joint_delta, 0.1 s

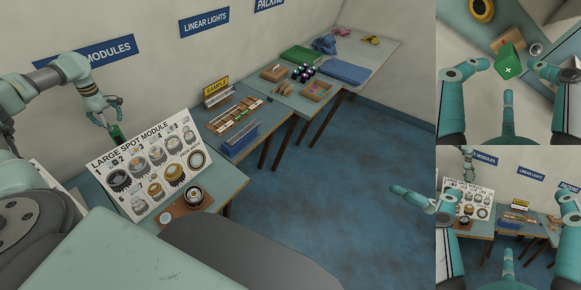R joints 16 29 31 132 -105 102 -130, 386 -218 486, 43 90 -8, 87 -44 -22, 142, tips 0 -82 147, 71 41 147, -71 41 147. L joints 77 80 -87 69 121 -97 69, 394 659 249, 0 0 -100, -62 -79 0, 65, tips 0 41 146, 35 -20 147, -35 -20 147. Torso joints 486. Base. Head 25 50. Camera 94 34 757, 58 27 -77, 42 -91 0

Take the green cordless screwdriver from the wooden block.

L434476484464482601472501t500500500i500500500m500500500 B500500500
